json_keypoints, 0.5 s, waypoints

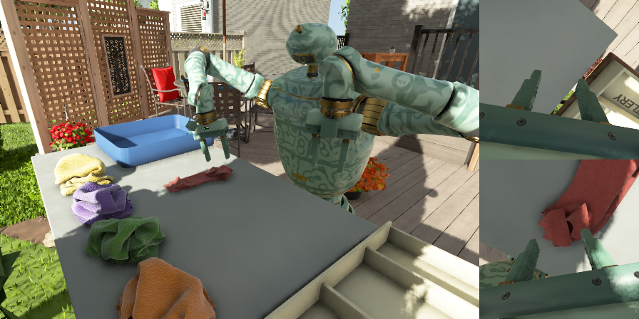R 491 -102 875, -14 20 -97, 56 -79 -25, 60. L 444 288 972, 0 0 -100, -35 94 0, 50. Base. Camera 975 620 1232, -58 -72 -39, -78 62 1
{"right": {"points": [506.8, -126.8, 991.2, 467.8, -70.6, 884.8, 513.2, -133.9, 865.0]}, "left": {"points": [444.0, 288.1, 1091.7, 431.5, 320.5, 971.6, 456.2, 254.8, 971.9]}, "base": [0.0, 0.0, 0.000]}

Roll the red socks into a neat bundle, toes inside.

{"right": {"points": [489.4, -101.0, 1001.8, 460.9, -60.1, 885.5, 507.3, -125.1, 878.9]}, "left": {"points": [444.0, 288.3, 1091.9, 431.5, 320.6, 971.7, 456.3, 254.8, 972.0]}, "base": [0.0, -0.1, 0.000]}
